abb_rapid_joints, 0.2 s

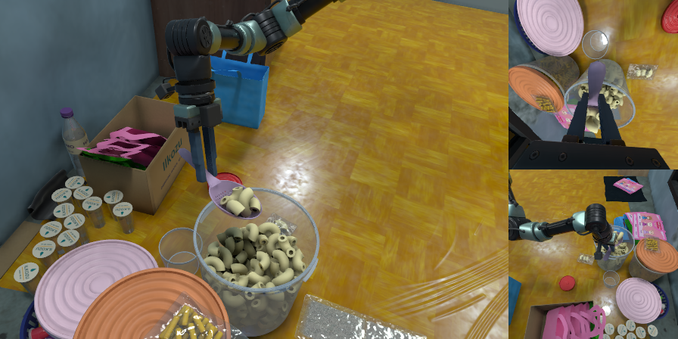R joints 29 47 -61 91 60 -95 -72, 509 176 315, 2 38 -93, -89 -42 -19, 18. Torso joints 24. Camera 656 654 800, -33 -65 -69, -91 40 7
MoveAbsJ [29.2,47.5,-61.4,90.8,59.8,-95.2,-72.1], vmax, fine, tool0;
g_MoveTo 17.9;
Set_torso [23.8];

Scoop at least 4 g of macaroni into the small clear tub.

MoveAbsJ [29.3,48.1,-61.1,89.4,60.1,-94.9,-73.4], vmax, fine, tool0;
g_MoveTo 8.1;
